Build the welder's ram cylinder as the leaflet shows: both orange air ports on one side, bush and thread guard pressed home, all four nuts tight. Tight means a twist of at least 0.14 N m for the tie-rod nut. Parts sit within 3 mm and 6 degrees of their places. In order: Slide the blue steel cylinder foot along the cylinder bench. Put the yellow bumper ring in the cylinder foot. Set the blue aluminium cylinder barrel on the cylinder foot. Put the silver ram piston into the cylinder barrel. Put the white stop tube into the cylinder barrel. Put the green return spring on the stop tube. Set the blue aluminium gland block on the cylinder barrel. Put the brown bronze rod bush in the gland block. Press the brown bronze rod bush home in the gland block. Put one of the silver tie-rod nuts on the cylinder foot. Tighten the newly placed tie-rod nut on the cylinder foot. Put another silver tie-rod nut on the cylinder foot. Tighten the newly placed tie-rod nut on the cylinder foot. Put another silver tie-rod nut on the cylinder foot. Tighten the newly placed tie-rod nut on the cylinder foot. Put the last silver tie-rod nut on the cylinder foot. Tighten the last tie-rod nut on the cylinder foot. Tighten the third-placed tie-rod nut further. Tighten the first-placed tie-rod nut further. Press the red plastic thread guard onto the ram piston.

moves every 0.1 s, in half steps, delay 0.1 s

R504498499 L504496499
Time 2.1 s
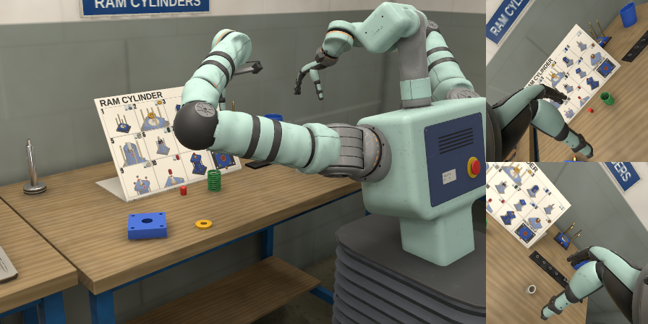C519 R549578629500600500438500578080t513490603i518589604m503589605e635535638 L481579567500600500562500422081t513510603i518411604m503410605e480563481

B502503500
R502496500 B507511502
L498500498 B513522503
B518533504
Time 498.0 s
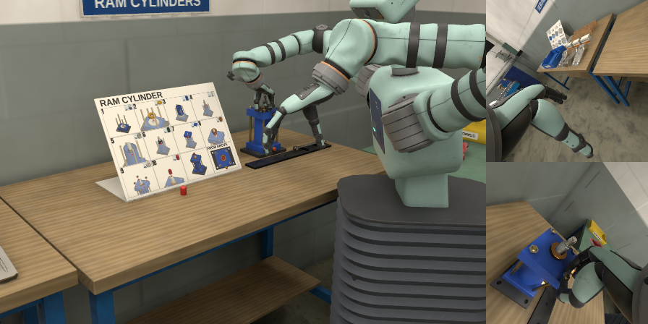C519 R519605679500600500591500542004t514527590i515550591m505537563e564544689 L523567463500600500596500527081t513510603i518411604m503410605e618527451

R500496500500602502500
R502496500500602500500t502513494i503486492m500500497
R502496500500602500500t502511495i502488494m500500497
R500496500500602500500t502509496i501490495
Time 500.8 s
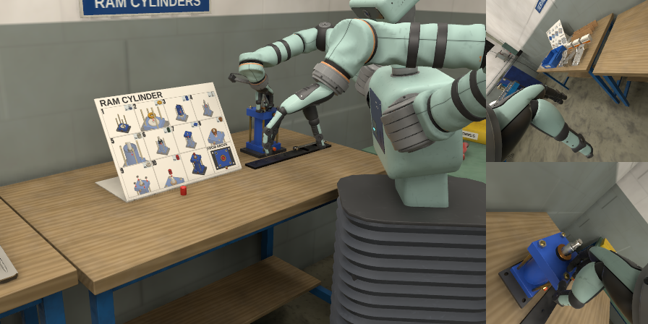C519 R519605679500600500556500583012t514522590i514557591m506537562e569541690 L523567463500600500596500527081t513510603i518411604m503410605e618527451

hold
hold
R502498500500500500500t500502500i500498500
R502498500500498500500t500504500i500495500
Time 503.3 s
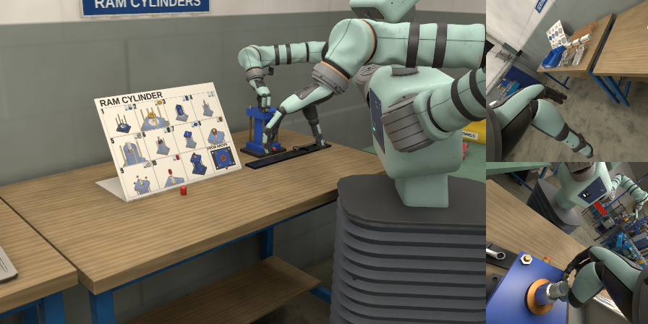C519 R518605679500600500533500406003t515527590i515549592m506538553e579555697 L523567463500600500596500527081t513510603i518411604m503410605e618527451

R502498500500464500500t500499500i500501500
R504498497500432502500t500498500i500502500
R504498497500412500500t500497500i500502500
R502498500500400500500t499494500i499506500m500500502
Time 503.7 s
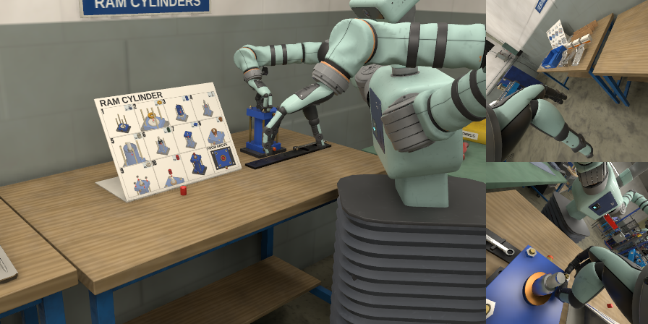C519 R518605679499600500564500423005t515526590i515551592m506536553e571556695 L523567463500600500596500527081t513510603i518411604m503410605e618527451

R502498500500398500500i499507500m500500505
R504498497502396500500t500498500i499507500
R504498497502396500500m500500505
R504496499502396500500m500500505
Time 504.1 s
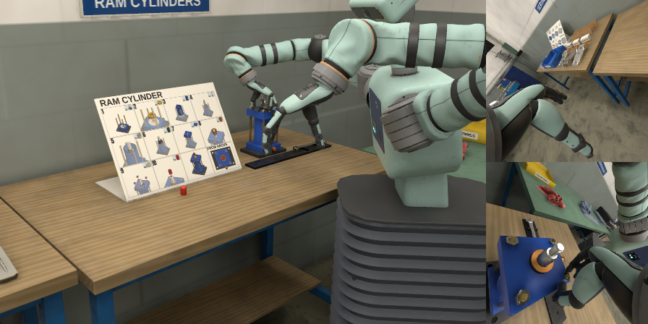C519 R518605679499600500599501490013t514521590i514557591m506536558e564549690 L523567463500600500596500527081t513510603i518411604m503410605e618527451

R504496501502396500500
R504498501500398500500i500500501
R504498501500406500500i500498500
R502498502500422500500
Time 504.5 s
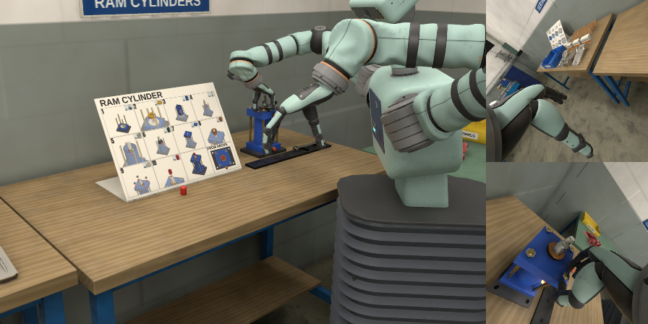C519 R519605679500600500577500563013t515522590i514559591m506536562e567542690 L523567463500600500596500527081t513510603i518411604m503410605e618527451

R502498502500454500500i500498500
hold
R500498500500498500500
hold
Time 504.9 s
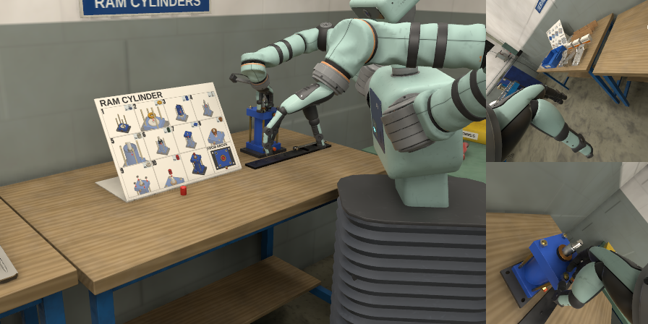C519 R519605679500600500556500583012t515522590i514556591m506536562e569542691 L523567463500600500596500527081t513510603i518411604m503410605e618527451

Rt500502500i500497500
R504498499500500500500t500504500i501495500
R504498499500498500500t500504500
Rt500504500i501495500
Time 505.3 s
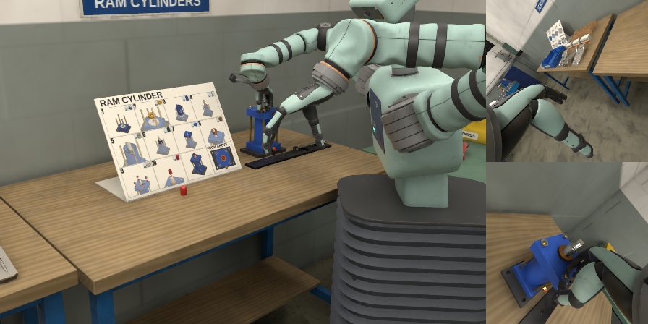C519 R519605679500600500555500583008t515524590i515553591m506536562e569542691 L523567463500600500596500527081t513510603i518411604m503410605e618527451

R500496500500506500500
R500496500500536500500t500502500
R502498500500568500500t500502500i499500500
R502498500500590500500t500501498i500496498
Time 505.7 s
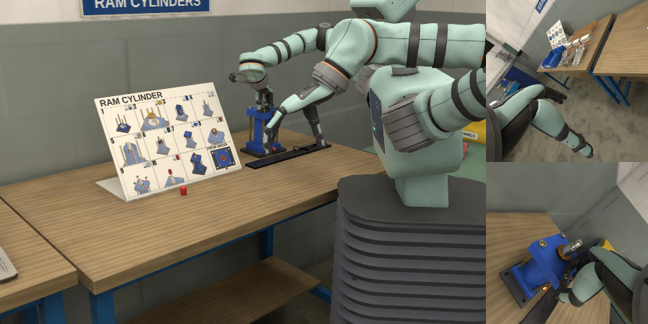C519 R519605679500600500570500572004t514527591i515550592m506536562e567543690 L523567463500600500596500527081t513510603i518411604m503410605e618527451

R500498498500600500500t501509495i502490494m500500498
R500498498500602500500t502515491i503484490m500500497
R502498500500602502500t502513494i503485491
R500498500500602502500m500500497
